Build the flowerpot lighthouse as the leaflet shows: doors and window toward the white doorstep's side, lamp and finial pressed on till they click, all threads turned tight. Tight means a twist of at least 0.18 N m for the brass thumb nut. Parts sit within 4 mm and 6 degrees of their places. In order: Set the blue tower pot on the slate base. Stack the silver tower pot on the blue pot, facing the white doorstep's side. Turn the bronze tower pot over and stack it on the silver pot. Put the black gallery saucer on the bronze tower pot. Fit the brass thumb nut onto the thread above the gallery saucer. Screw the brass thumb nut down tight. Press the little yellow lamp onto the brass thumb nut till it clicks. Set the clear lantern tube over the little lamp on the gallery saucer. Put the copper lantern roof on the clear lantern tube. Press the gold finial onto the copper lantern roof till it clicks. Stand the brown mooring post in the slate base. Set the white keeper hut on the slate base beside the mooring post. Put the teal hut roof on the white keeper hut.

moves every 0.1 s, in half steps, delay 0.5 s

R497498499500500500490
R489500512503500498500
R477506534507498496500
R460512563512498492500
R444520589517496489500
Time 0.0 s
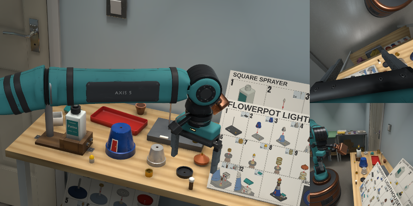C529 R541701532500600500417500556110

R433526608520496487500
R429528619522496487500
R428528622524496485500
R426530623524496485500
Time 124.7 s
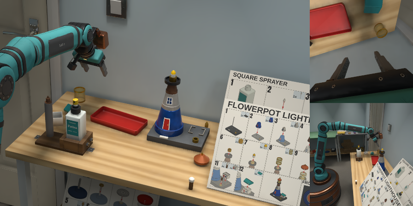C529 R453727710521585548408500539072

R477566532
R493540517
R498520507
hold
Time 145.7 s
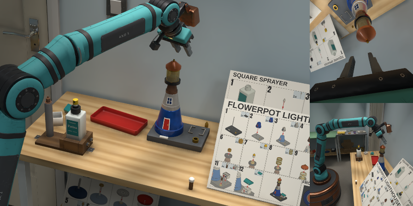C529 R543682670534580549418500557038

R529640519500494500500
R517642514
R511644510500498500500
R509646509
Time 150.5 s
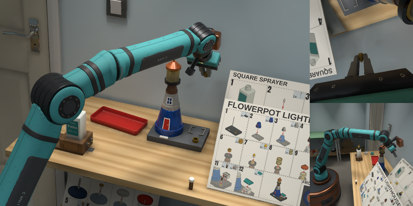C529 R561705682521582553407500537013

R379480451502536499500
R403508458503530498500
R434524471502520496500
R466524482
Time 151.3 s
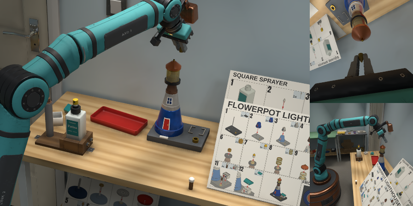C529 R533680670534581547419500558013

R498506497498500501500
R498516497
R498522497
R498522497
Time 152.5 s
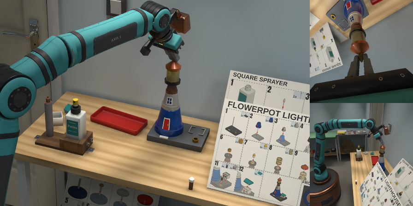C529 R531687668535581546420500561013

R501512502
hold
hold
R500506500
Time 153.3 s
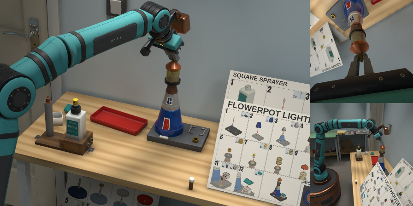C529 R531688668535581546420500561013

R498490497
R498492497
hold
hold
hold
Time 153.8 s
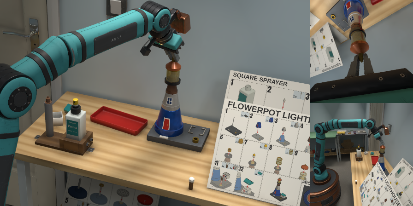C529 R531688669535582546420500561013

R497498500
R497500500
R497502500
R498502497500500500512
hold
R499500498
hold
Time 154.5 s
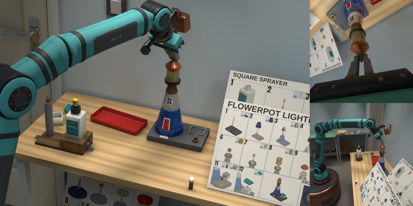C529 R531687668535582546420500561013

hold
hold
hold
R491476492
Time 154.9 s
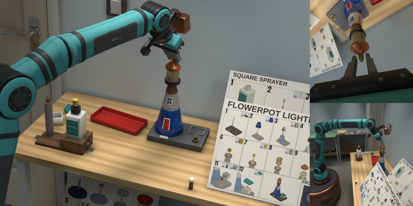C529 R531688668535582546420500561025

R485454481500500500517
R480432465
R481430449500502500500
R490464424500506500500
R501508403498510501500
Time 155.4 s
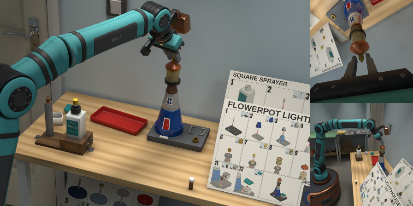C529 R531688668535582546420500561025

R512548389497512502500
R520572381497514503500
R522584380497514503500
R523590380497514503500
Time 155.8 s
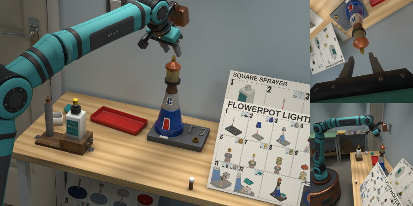C529 R528679663535582546421500561042

R524590379496514501500
R523592381496514501500
R522594382496514501500
R522594381497514503500
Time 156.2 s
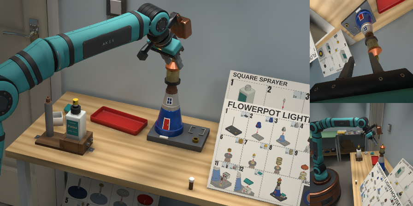C529 R530686646537583543425499566042

R522596385497514503500
R521598386496514504500
R521602390495514503500
R520604391496514502500
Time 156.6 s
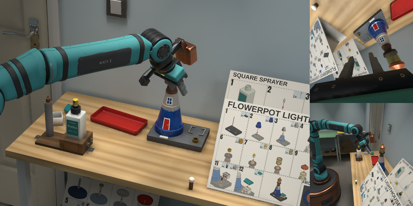C529 R535703625539584538431500572042

R520608394496514502500
R518610400496514502500
R520612415498512503500
R521612431498510503500
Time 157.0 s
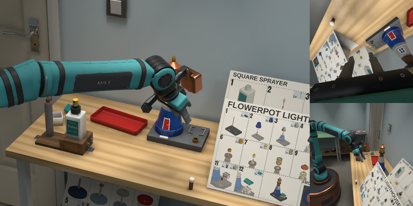C529 R539718607540585534436499577042

R520600458
R518580481497504501500
R511550495
hold
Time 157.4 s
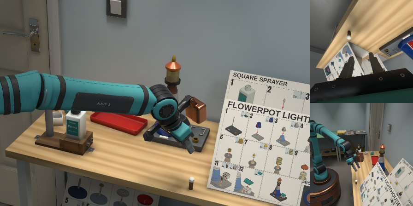C529 R542736591541586530442500581042

hold
R498500499
hold
hold
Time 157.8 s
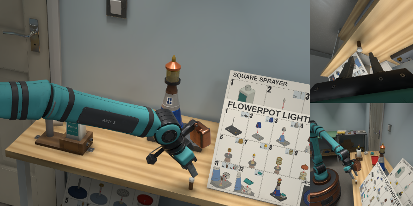C529 R546751586541587528444500583042

R503514502
R510532507
R512540508
R512538508500500500492
R507524504
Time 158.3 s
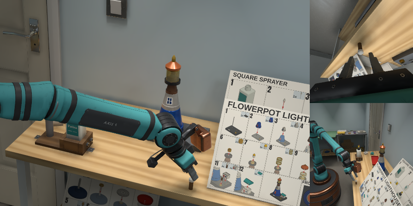C529 R546752586541587528445500583042

hold
R499504502
hold
R497498501501500498466
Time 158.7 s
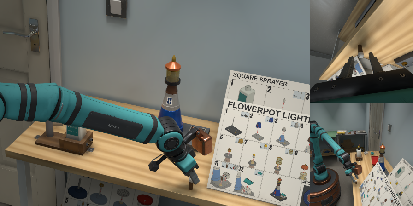C529 R548757587541587527445500583034

hold
hold
hold
hold
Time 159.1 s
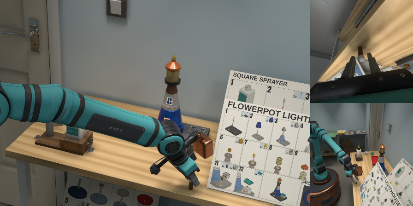C529 R549759588541587527445500583034

hold
R499476502
R496456509
R488442540499498502500
R479444575498498503500
R476448604
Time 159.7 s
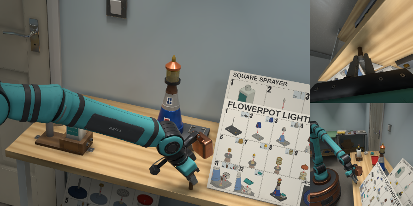C529 R549759588542586528445500583017

R478454618
R487456624
R494460626
R505466629501502498500
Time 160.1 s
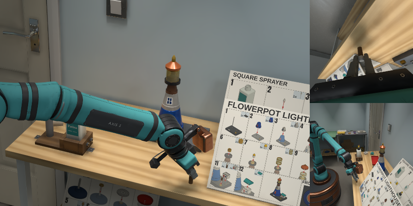C529 R547752593541587528444500583017

R514472630502504497500
R524480629
R530488628504504498500
R537500622
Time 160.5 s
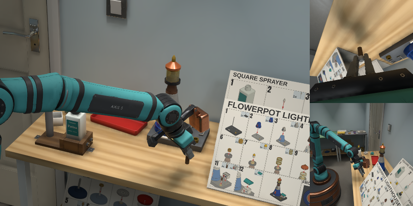C529 R545746612540587527444500583017

R542508613
R536518585
R524524556
R512518526
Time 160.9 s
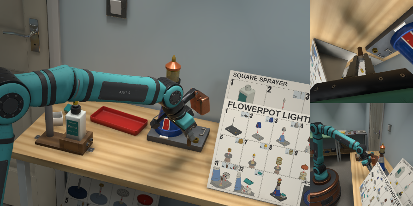C529 R549743632542587526446500584017

hold
R501502503
hold
hold
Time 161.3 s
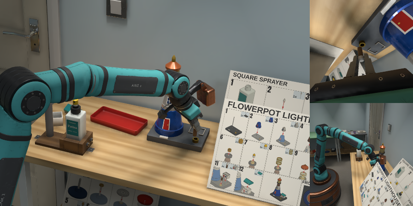C529 R555745647542587527446500584017

hold
R497508501501500503500
R497516501
R497522501501500503500
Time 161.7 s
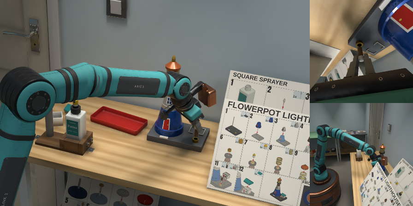C529 R556747649542586527446500584017

R498522499
R497520498
R497518498
R497512501
R497506501
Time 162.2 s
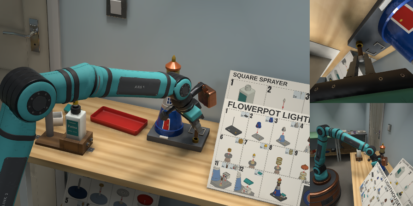C529 R556749649541587527446499584017

hold
hold
R498500499502500501512
hold
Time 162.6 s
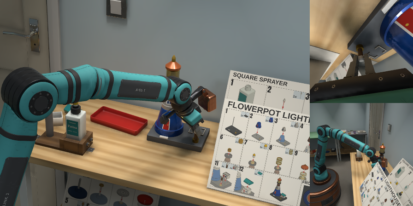C529 R555752649541587527446499584017

hold
hold
hold
hold
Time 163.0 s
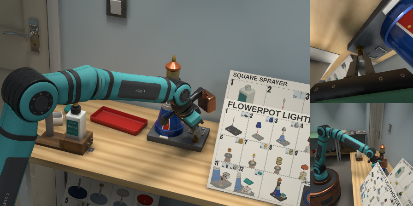C529 R555753649541587528446499584017

R492476495
R484454492498500499540
R474430486499502502540
R463414484498504503529
R448406481496510507500
R432398484494516510500
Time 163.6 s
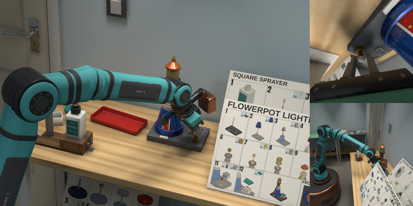C529 R555753649541587528446498584029

R416394484493522515500
R408394484492524518500
R401394486491526518500
R396398489490526520500
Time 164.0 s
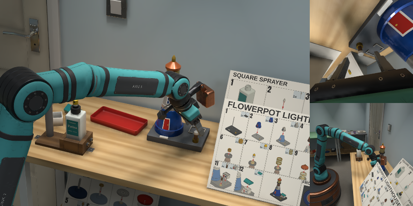C529 R552743647540588527447498585072

R390402497492526518500
R384412505491526518500
R377426517493522514500
R371444528494520513500
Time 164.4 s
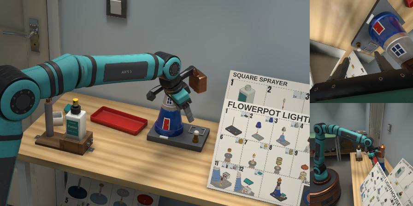C529 R539727644536591519457497590072

R373470544496514507500
R375494559
R378518566500504502500
R379534565
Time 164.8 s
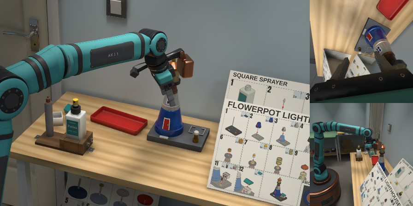C529 R522712644529595511471498596072

R380546559
R380554554
R379560549500500502500
R380564546499500504500
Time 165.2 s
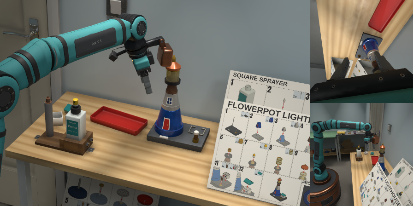C529 R503708651526596506478500598072

R379566541
R380568535499500506500
R378568533499498506500
R381570532499498506500
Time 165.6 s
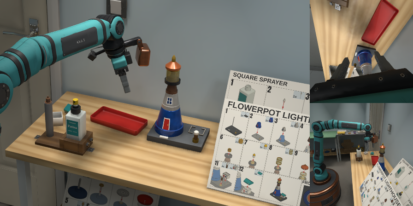C529 R486714660526596506479500598072

R381572530498498508500
R381572529
R381572529500500508500
R379572528
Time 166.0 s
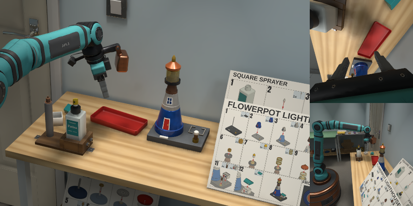C529 R465726668525597505479500598072

R381570527500500508500
R390568527
R414560520499500506500
R442550514
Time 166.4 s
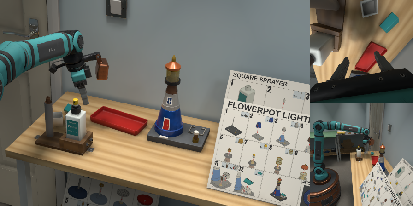C529 R446738673522598504478500598072

R468534505
hold
hold
hold
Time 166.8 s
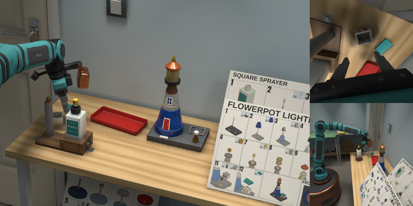C529 R427749677519598504478500598072

hold
hold
hold
R502496498
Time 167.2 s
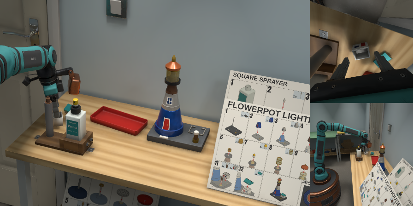C529 R422755679518598504478500598072

R503496497
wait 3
R504516501
R508534502
R508544502
R506540499500500500492
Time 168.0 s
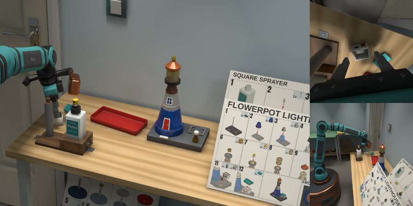C529 R422755679517598504478500598072

R504526499
R502514498
hold
hold
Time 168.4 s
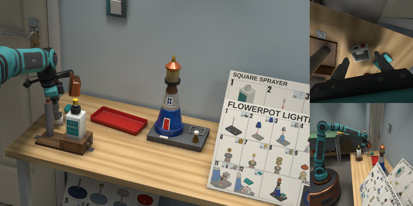C529 R423759679517598504478500598072

hold
R500498498500500500460
R500498498500500500460
R500498498500500500460
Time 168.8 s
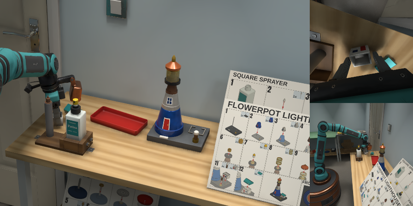C529 R423763679517598504478500598064

R500496498500500500490
R500496498500500500490
R500496498500500500490
hold
hold
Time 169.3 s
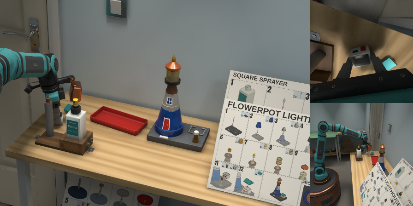C529 R423763679517598504478500598049

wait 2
R507474497
R515448495502498500500
R543418493502494500500
R568402491500492500500
R589394488500490500500
R598390487500490500500
R601388487500490500500
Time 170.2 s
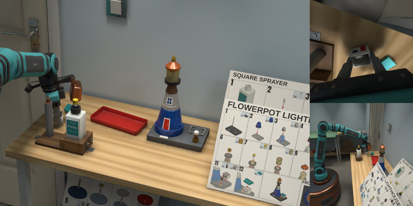C529 R424760679517598503478500598049

R601388487500490500500
R602390486501490498500
R603390486501490498500
R601390486501490498500
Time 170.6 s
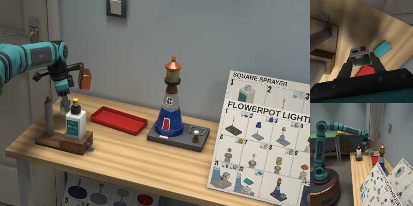C529 R436745678517599505473500596049

R602390486500490500500
R602390487500490500500
R601390486501490498500
R601388488501490498500
